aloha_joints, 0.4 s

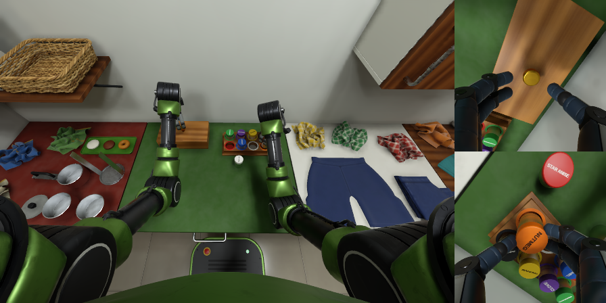R joints -9 20 103 -28 -92 -142, 603 -193 903, 0 0 -100, -79 61 0, 33, tips 0 -25 145, 12 25 146, -12 25 146. L joints -1 29 94 -14 -86 -162, 672 232 939, 0 0 -100, 94 35 0, 45, tips 0 32 145, 12 -31 146, -12 -31 147. Torso joints 573. Base. Head 0 57. Camera 104 0 1565, 54 0 -84, 0 -100 0
[-0.024, 0.510, 1.646, -0.239, -1.494, -2.823, 0.36, 0.000, 0.032, 0.145, 0.012, -0.031, 0.146, -0.012, -0.031, 0.147, -0.151, 0.342, 1.799, -0.485, -1.612, -2.484, 0.26, 0.000, -0.025, 0.145, 0.012, 0.025, 0.146, -0.012, 0.025, 0.146, 0.573, 0.000, 0.000, 0.000, 0.001, 1.002]

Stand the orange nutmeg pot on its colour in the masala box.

[-0.024, 0.510, 1.646, -0.239, -1.494, -2.823, 0.36, 0.000, 0.032, 0.145, 0.012, -0.030, 0.146, -0.012, -0.031, 0.147, -0.151, 0.320, 1.768, -0.485, -1.564, -2.459, 0.14, 0.000, -0.013, 0.141, 0.012, 0.016, 0.143, -0.012, 0.015, 0.144, 0.573, 0.000, 0.000, 0.000, 0.002, 1.003]
